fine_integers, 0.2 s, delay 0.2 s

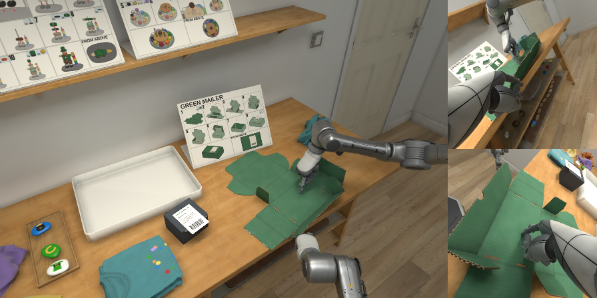R 637 -96 858, -9 -35 -93, 22 90 -36, 0, tips 27 85 102, 31 116 132, 5 44 70, -11 41 63. L 446 200 836, 15 -15 -98, -70 68 -21, 0, tips 27 -86 101, 31 -119 131, 6 -43 70, -11 -41 63. Base. Camera 174 795 1780, 59 -52 -62, -67 -74 -2
63695,-9600,85801,-3643,-30217,5710,0,2717,8502,10180,3098,11620,13206,547,4398,7017,-1062,4086,6343,44585,19984,83590,-11855,28088,-2961,0,2730,-8561,10150,3100,-11858,13093,559,-4343,6959,-1085,-4051,6322,0,0,0

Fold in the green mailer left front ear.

63649,-9809,84709,-3708,-30006,6421,0,2726,8507,10172,3010,12488,12859,566,4355,6990,-1067,4047,6369,51146,21510,84420,-12074,28642,-1346,0,2775,-8615,10133,3101,-11858,13092,554,-4282,6922,-1083,-4034,6307,4,0,3
